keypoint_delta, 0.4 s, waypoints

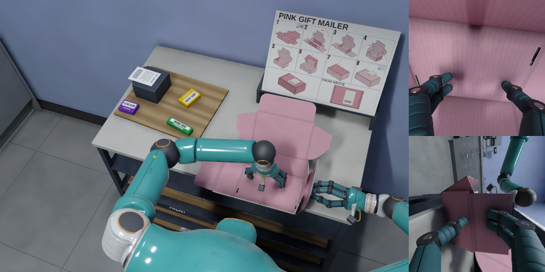R 263 1192 642, -94 12 32, -11 -99 5, 33, tips 0 -26 145, 12 25 146, -12 24 146. L 115 1259 738, 8 98 17, -96 3 29, 88, tips 0 53 145, 12 -52 147, -12 -52 147. Base. Camera 2129, -6 80 60, 100 8 0

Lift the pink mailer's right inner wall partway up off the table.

R457475523520542501501537509t500500500i500500500m500502500 L499509500493500500502502497t500500500i500499500m500499500 B500500500
